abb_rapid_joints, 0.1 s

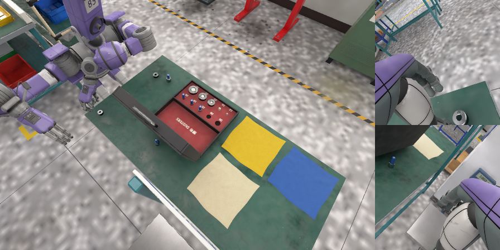R joints 142 86 -61 102 -84 96 -172, 440 -420 243, 0 0 -100, 98 18 0, 96, tips 15 -12 123, 21 106 124, 4 106 125, -13 107 122. L joints 147 -4 -89 111 82 -56 49, 307 -237 99, 0 0 -100, -27 96 0, 47, tips 15 -16 125, 23 -77 126, 6 -77 125, -10 -40 66. Torso joints 263. Base. Camera 1053 -302 919, -30 33 -89, 75 66 -1
T_ROB_R: MoveAbsJ [141.6,85.8,-60.9,101.9,-83.9,96.3,-171.7], vmax, fine, tool0;
T_ROB_R: g_MoveTo 96.0;
T_ROB_R: Set_thumb [14.9,-12.1,123.0];
T_ROB_R: Set_index [21.1,105.7,124.2];
T_ROB_R: Set_middle [4.0,106.3,125.3];
T_ROB_R: Set_ring [-12.5,106.7,121.6];
T_ROB_L: MoveAbsJ [147.2,-4.1,-88.6,110.5,81.9,-55.9,49.5], vmax, fine, tool0;
T_ROB_L: g_MoveTo 46.6;
T_ROB_L: Set_thumb [15.5,-15.8,124.6];
T_ROB_L: Set_index [23.5,-77.3,125.8];
T_ROB_L: Set_middle [6.1,-77.4,125.3];
T_ROB_L: Set_ring [-9.8,-40.4,66.2];
Set_torso [262.7];
Set_base [0.0,0.0,0.0];

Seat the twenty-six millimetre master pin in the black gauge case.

T_ROB_R: Set_thumb [14.9,-12.0,123.1];
T_ROB_L: MoveAbsJ [145.0,-4.2,-90.9,111.8,78.2,-54.6,51.3], vmax, fine, tool0;
T_ROB_L: g_MoveTo 46.7;
T_ROB_L: Set_thumb [15.5,-15.9,124.6];
T_ROB_L: Set_index [23.5,-77.5,125.9];
T_ROB_L: Set_middle [6.0,-77.8,125.3];
T_ROB_L: Set_ring [-9.8,-40.3,65.9];
Set_base [-0.2,0.0,0.0];
